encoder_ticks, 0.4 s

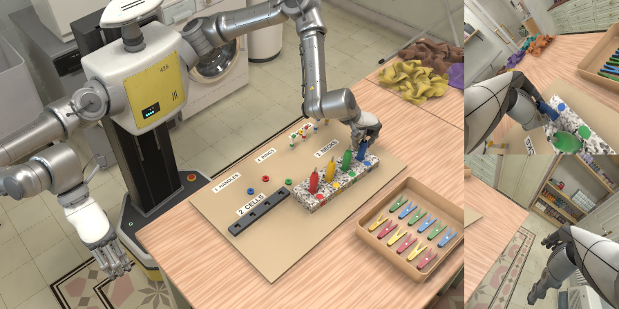R joints 47 96 -19 101 -95 82 -148, 553 -454 249, 0 0 -100, 98 -17 0, 104, tips 9 -10 133, 25 112 135, 7 113 135, -11 113 131. L joints 112 53 -123 95 85 -77 127, 730 325 108, -1 1 -100, -37 -93 0, 11, tips 15 -31 134, 17 -68 136, 7 -48 74, -11 -44 65. Torso joints 620. Base. Camera 1128 -572 1076, -51 45 -73, 70 71 -6
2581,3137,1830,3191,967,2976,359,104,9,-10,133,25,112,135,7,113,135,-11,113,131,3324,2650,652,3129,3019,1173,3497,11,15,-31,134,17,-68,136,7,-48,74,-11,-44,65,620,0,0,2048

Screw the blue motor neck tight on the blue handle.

2581,3137,1830,3191,966,2976,358,104,9,-10,133,25,112,135,7,113,135,-11,113,131,3316,2808,635,3255,2797,1493,3101,0,16,-45,130,18,-55,132,7,-48,69,-11,-45,61,620,0,0,2048
